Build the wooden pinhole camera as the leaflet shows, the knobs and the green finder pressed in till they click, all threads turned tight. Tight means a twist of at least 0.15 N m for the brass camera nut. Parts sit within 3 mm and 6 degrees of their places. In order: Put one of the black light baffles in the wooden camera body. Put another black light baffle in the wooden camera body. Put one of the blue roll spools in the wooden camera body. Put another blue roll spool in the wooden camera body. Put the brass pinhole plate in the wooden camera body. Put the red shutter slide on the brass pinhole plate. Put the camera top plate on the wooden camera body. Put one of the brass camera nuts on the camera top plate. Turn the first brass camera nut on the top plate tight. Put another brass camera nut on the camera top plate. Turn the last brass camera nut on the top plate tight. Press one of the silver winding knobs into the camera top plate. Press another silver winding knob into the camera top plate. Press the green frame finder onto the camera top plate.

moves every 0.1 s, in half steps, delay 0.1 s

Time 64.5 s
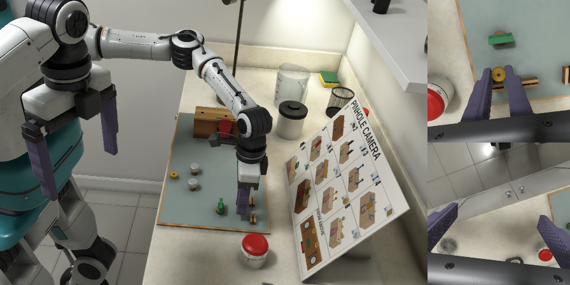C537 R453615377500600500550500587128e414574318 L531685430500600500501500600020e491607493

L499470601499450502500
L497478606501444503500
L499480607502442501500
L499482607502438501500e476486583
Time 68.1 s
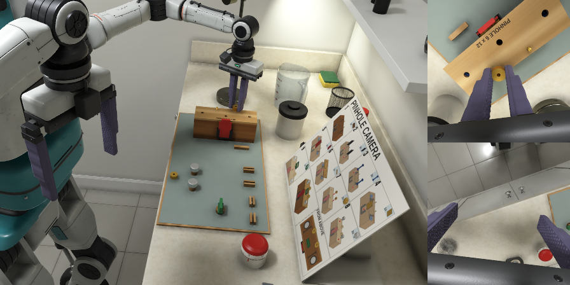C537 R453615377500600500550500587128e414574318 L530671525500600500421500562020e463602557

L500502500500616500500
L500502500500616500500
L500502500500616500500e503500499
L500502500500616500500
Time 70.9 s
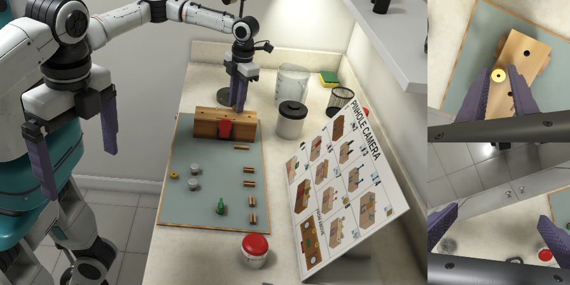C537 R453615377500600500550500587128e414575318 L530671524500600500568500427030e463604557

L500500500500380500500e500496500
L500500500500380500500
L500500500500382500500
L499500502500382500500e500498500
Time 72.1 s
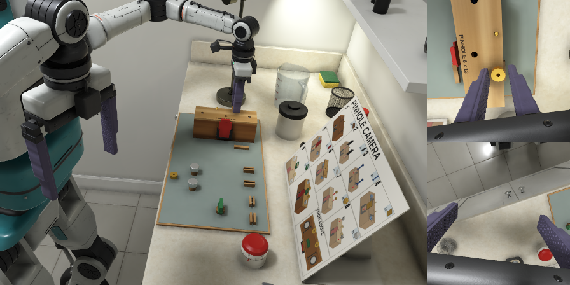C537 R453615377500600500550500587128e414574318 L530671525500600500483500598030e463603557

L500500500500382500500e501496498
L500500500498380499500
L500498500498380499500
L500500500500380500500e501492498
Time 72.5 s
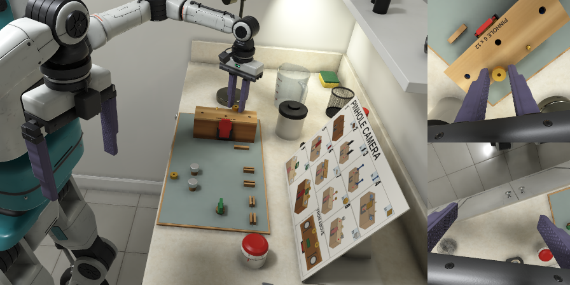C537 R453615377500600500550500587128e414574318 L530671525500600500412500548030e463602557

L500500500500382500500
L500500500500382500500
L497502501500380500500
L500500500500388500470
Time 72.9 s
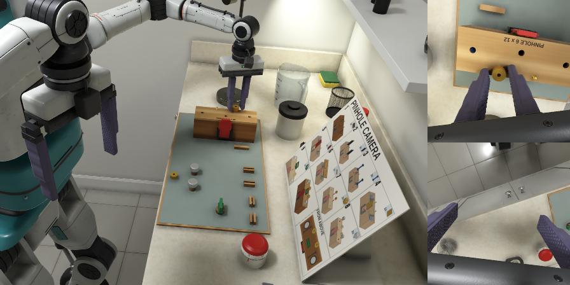C537 R453615377500600500550500587128e414574318 L530671525500600500412500452030e463602557

L501498498500430500500
Le501492498
L500500500
hold
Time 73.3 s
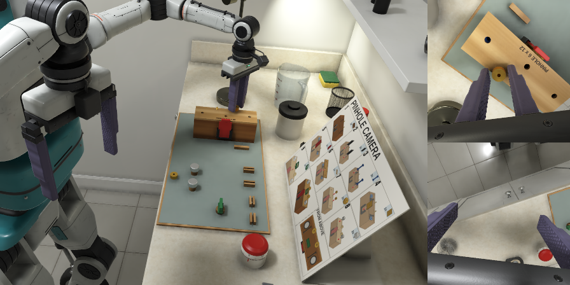C537 R453615377500600500550500587128e414574318 L530671524500600500431500428021e463602557

hold
hold
hold
L500500500500550500500
L500500500500598500500
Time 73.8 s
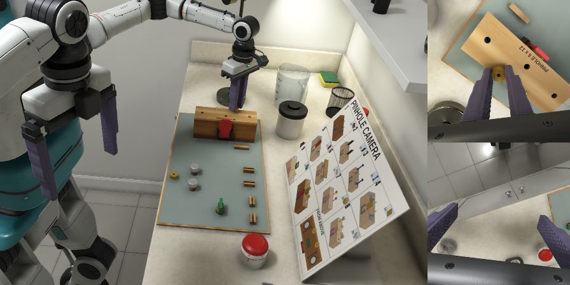C537 R453615377500600500550500587128e414574318 L530671524500600500421500438021e463601557

L500500500500616500500
L500500500500618500500e497498501
L500500500500620500500
L500500500500620500500
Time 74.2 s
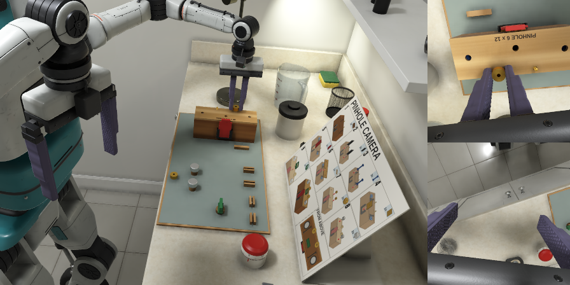C537 R453615377500600500550500587128e414574318 L530671524500600500401500511021e463602557

L500500500499618502500
L500500500499618502500e497498501
L500500500500620500500
L500500500500620500500
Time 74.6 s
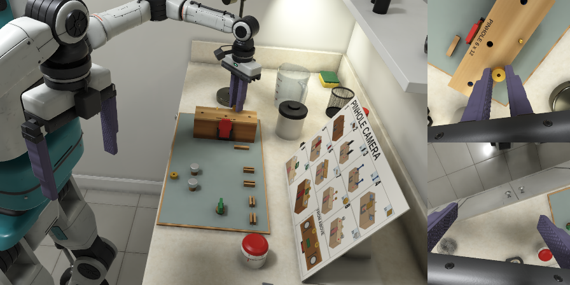C537 R453615377500600500550500587128e414574318 L530671525500600500446500584021e463603557

L500500500500618500500
L500500500500618500500e497498501
L500500500500620500500
L500500500500620500500
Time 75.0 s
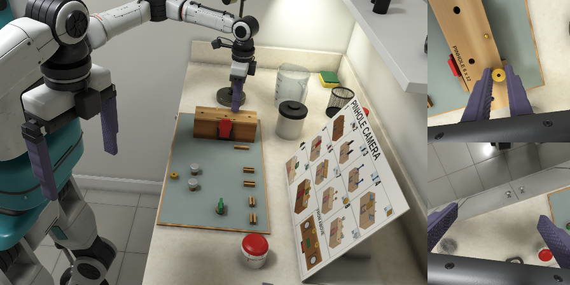C537 R453615377500600500550500587128e414574318 L530671525500600500531500595021e463603558

L500500500500618500500
L500500500500618500500e500500500
L500500500500620500500
L500500500500620500500
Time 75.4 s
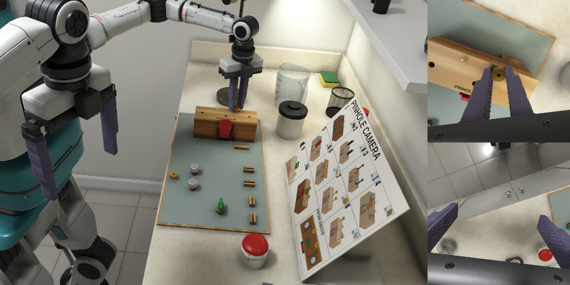C537 R453615377500600500550500587128e414574318 L530671525500600500597500525021e463604558

L500500500500618500500e503498497
L500500500500618500500
L500500500500620500500
L500500500500620500500
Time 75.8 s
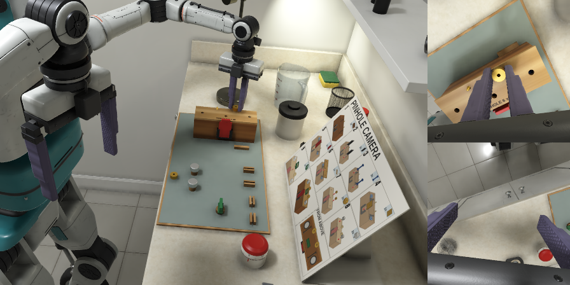C537 R453615377500600500550500587128e414575318 L530671525500600500580500440021e463604557

L500500500500618500500e500496500
L500500500500618500500
L500500500500620500500
L500500500500612500510
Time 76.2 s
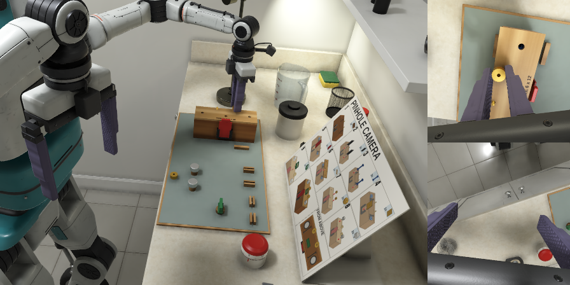C537 R453615377500600500550500587128e414574318 L530671525500600500515500401021e463604557

L500500500500570500509
hold
hold
L500500500500492500500
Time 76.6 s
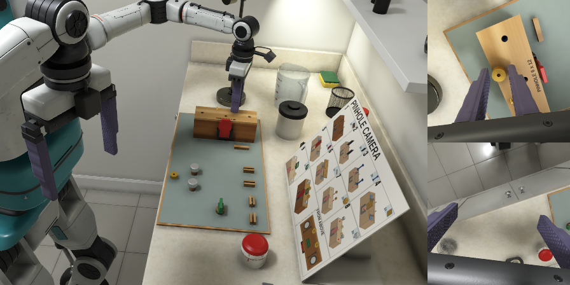C537 R453615377500600500550500587128e414574318 L530671525500600500473500404030e463605558

L500500500500450500500e501490498
L500500500500406500500
L500498500500386500500
L500500500500382500500
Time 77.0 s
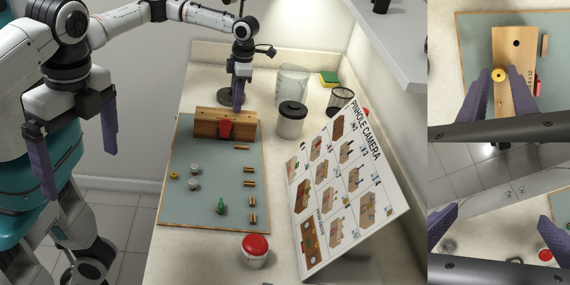C537 R453615377500600500550500587128e414575318 L530671524500600500520500402030e463604557

L500502500500380500500
L500500500500380500500e497494501
L500500500500380500500
L501500498500382500500
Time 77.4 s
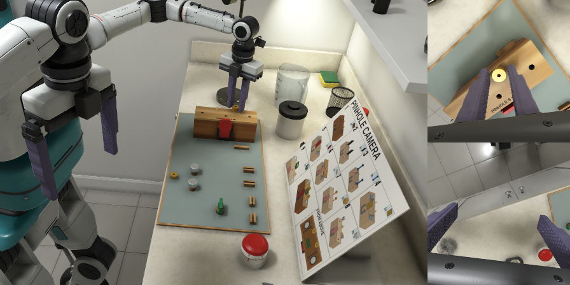C537 R453615377500600500550500587128e414574318 L530671525500600500589500454030e463604558

L500502500502382501500
L500500500500380500500e503494497
L500498500500380500500
L500498500500382500500
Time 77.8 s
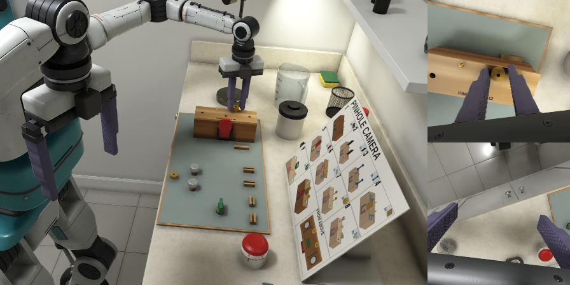C537 R453615377500600500550500587128e414574318 L530671524500600500591500540030e463603557

L499502502500382500500
L499502502500380500500e500496500
L500500500500380500500
L501498498500382500500
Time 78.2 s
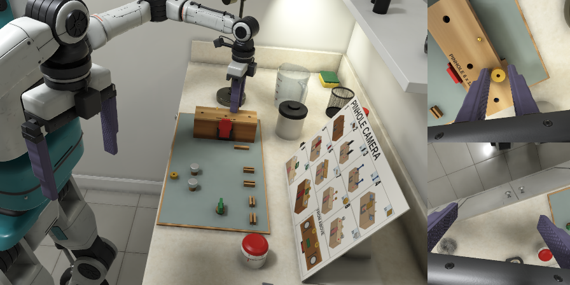C537 R453615377500600500550500587128e414574318 L530671525500600500526500597030e463603557

L500500500500382500500
L500500500500380500500e497496501
L500500500500380500500
L500500500500382500500
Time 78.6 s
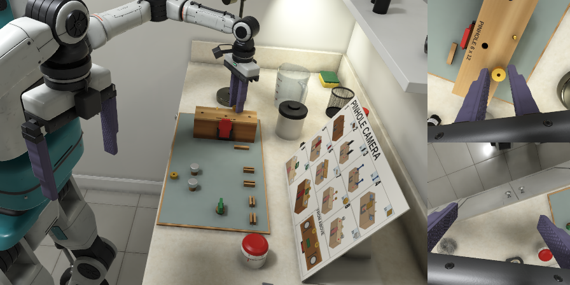C537 R453615377500600500550500587128e414574318 L530671524500600500433500574030e463603557

L500502500500382500500e495496502
L500500500500380500500
L500498500500380500500
L500500500500382500500e497498501
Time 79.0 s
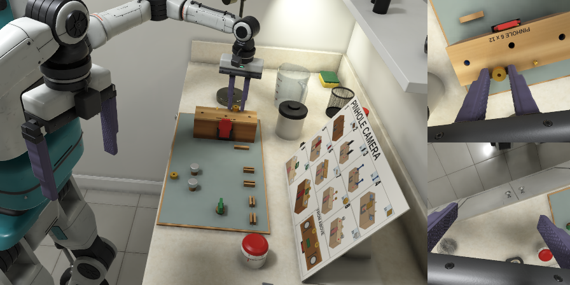C537 R453615377500600500550500587128e414574318 L530671524500600500400499505030e463602557

L500502500501382498500
L500500500501390498470
L500500500500430500500
L500500500500474500500
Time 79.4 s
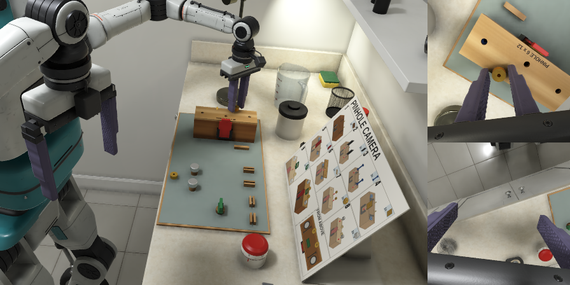C537 R453615377500600500550500587128e414574318 L530671525500600500428500431030e463602557

hold
hold
hold
hold
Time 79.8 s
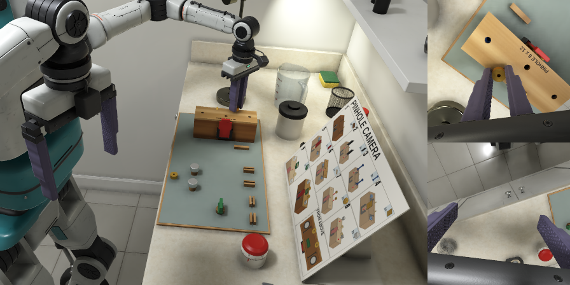C537 R453615377500600500550500587128e414574318 L530671525500600500432500427021e463602557

hold
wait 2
L500500500500550500500e498492499
L500500500500600500500
L500500500500618500500
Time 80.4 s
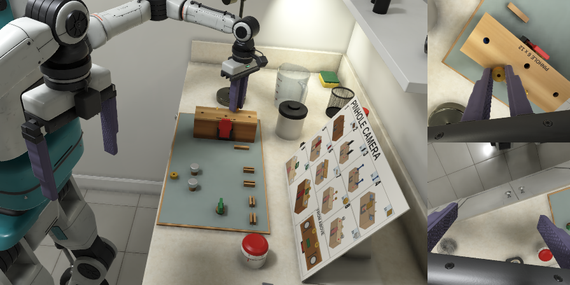C537 R453615377500600500550500587128e414574318 L530671525500600500422500438020e463602557

L500500500500618500500
L500500500500618500500e500498500
L500500500500618500500
L500500500500620500500
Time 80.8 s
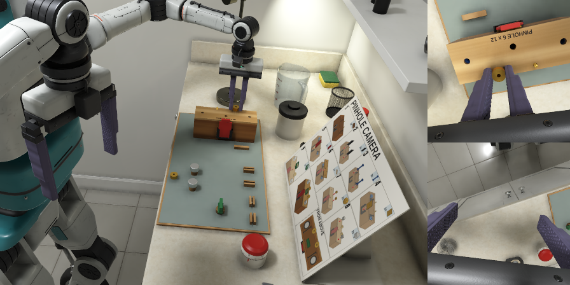C537 R453615377500600500550500587128e414574318 L530671525500600500402500521020e463602557

L497500501499620502500
L499500502499620502500e500500500
L499500502500618500500
L500500500500618500500
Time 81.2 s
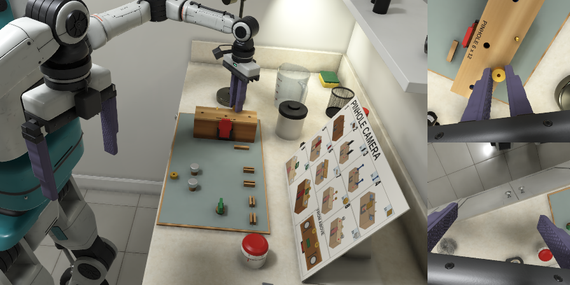C537 R453615377500600500550500587128e414574318 L530671525500600500455500589020e462603557

L500500500500620500500e500502500
L500500500500620500500
L500500500500620500500
L500500500500620500500e497498501
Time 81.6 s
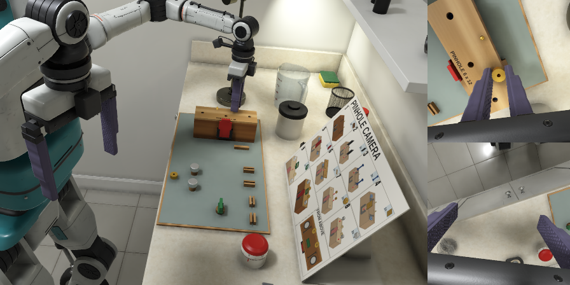C537 R453615377500600500550500587128e414574318 L530671525500600500551500586020e463604558

L500500500500620500500
L500500500500618500500
L500500500500618500500
L500500500500620500500e497498501
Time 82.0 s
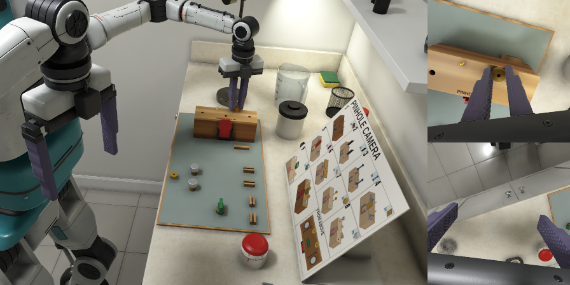C537 R453615377500600500550500587128e414574318 L530671525500600500599500514020e463604558

L500500500500620500500
L500500500500620500500
L500500500500620500500
L500500500500618500500e497498501
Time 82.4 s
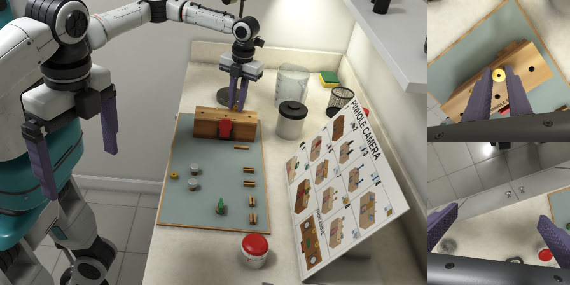C537 R453615377500600500550500587128e414574318 L530671525500600500580500440020e463604557

L500500500500618500500
L500500500500620500500
L500500500500612500510
L500500500500570500500e497496501
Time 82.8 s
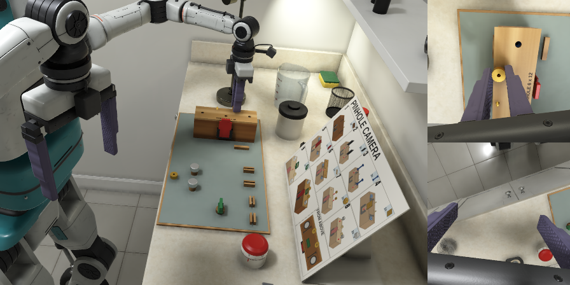C537 R453615377500600500550500587128e414574318 L530671525500600500493500400020e463605558

hold
L500500500500504500500
hold
hold
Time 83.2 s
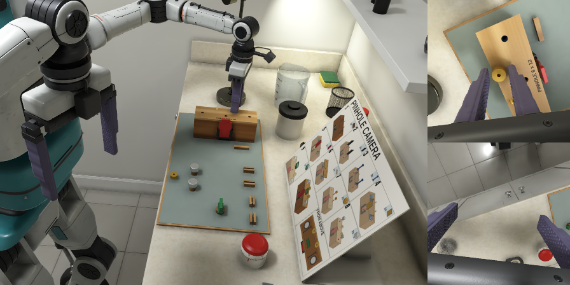C537 R453615377500600500550500587128e414574318 L530671525500600500472500404030e463604557

L501500498500490500500
L500500500500450500500
L498500499500406500500
L497500501500386500500
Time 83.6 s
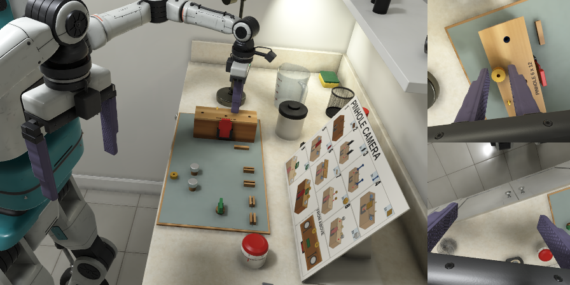C537 R453615377500600500550500587128e414574318 L530671525500600500488500401030e463604557

L499500502500382500500e497494501
L502500501500380500500
L501500498500380500500
L498500499500382500500
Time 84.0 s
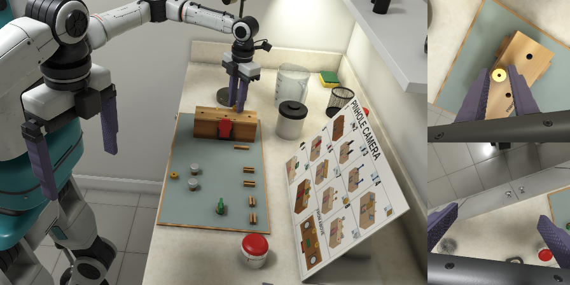C537 R453615377500600500550500587128e414574318 L530671525500600500576500435030e463604558

L500500500500382500500e501492498
L500500500500380500500
L500498500500380500500
L499500502500382500500
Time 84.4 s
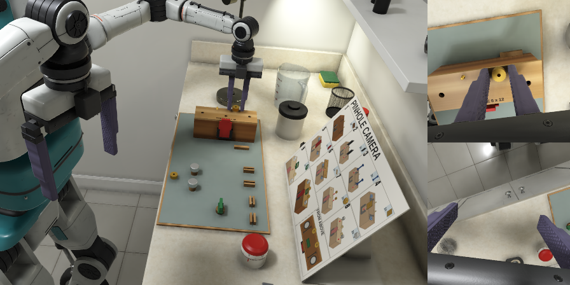C537 R453615377500600500550500587128e414575318 L530671525500600500600500507030e462603558

L499502502500382500500
L500500500500380500500e503492497
L501500498499380502500
L501498498500382500500
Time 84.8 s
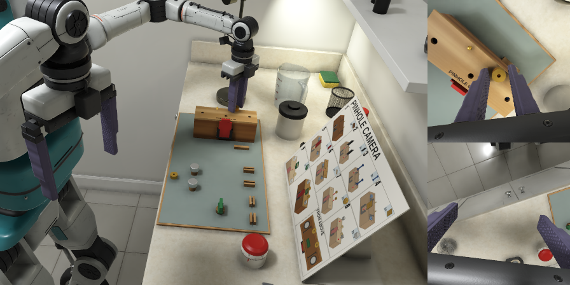C537 R453615377500600500550500587128e414574318 L530671525500600500547500588030e463603557

L500500500500382500500
L499500502500380500500
L499502502500380500500e497494501
L500500500500382500500
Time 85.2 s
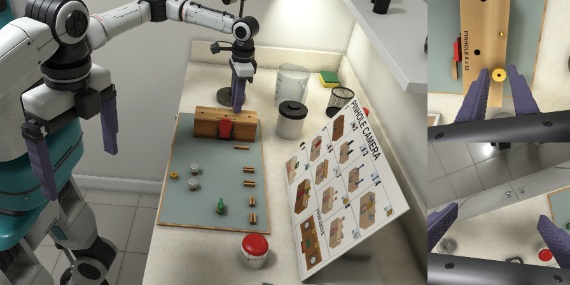C537 R453615377500600500550500587128e414574318 L530671525500600500472500596030e463603557

L501498498500382500500
L500500500500380500500
L500500500500380500500e497498501
L500500500500382500500
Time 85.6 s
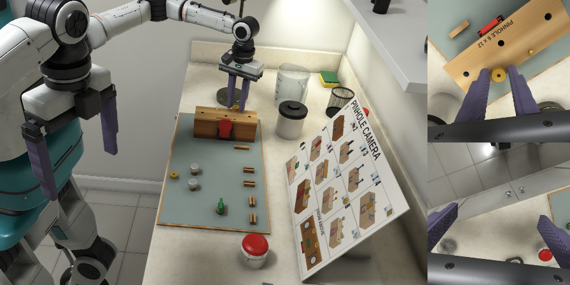C537 R453615377500600500550500587128e414574318 L530671525500600500404500528030e463602557

L500500500500382500500e498492499
L500502500500380500500
L500500500501388498470
L500500500501430498500
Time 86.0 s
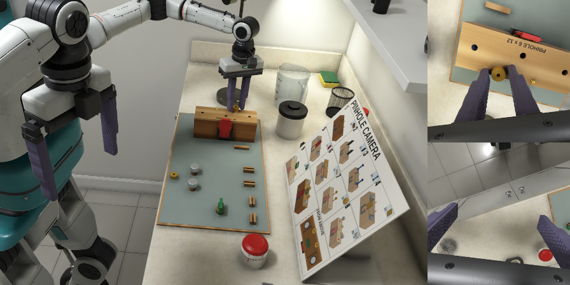C537 R453615377500600500550500587128e414575318 L530671525500600500418500443030e463602557

hold
hold
hold
hold
